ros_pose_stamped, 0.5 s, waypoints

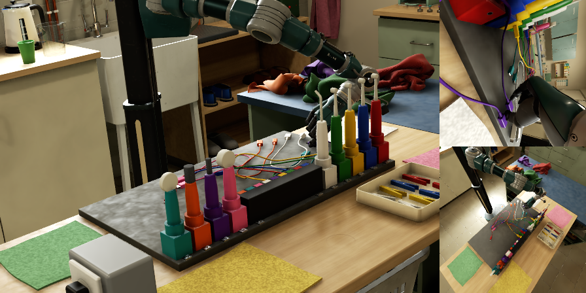R 483 -264 32, -53 21 -82, -41 -91 3, 13, tips 14 27 124, 15 67 126, 7 43 74, -10 40 66, -21 39 60. Base. Camera 584 -2125 710, -19 92 -34, 98 17 -8
pose: {position: {x: 0.4834, y: -0.2637, z: 0.0322}, orientation: {x: -0.931, y: 0.206, z: 0.297, w: 0.049}}
gripper: {position: 0.0133}
thumb: {thumb_x: 0.0143, thumb_y: 0.0267, thumb_z: 0.1242}
index: {index_x: 0.0149, index_y: 0.0670, index_z: 0.1256}
middle: {middle_x: 0.0066, middle_y: 0.0431, middle_z: 0.0739}
ring: {ring_x: -0.0100, ring_y: 0.0402, ring_z: 0.0662}
little: {little_x: -0.0212, little_y: 0.0387, little_z: 0.0600}
base: {forward: 0.0000, left: 0.0000, turn_left: 0.000}

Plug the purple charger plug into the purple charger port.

pose: {position: {x: 0.4852, y: -0.2641, z: 0.0308}, orientation: {x: -0.931, y: 0.205, z: 0.298, w: 0.048}}
gripper: {position: 0.0125}
thumb: {thumb_x: 0.0162, thumb_y: 0.0279, thumb_z: 0.1249}
index: {index_x: 0.0156, index_y: 0.0649, index_z: 0.1256}
ring: {ring_x: -0.0101, ring_y: 0.0403, ring_z: 0.0658}
little: {little_x: -0.0209, little_y: 0.0386, little_z: 0.0601}
base: {forward: -0.0002, left: -0.0001, turn_left: 0.000}
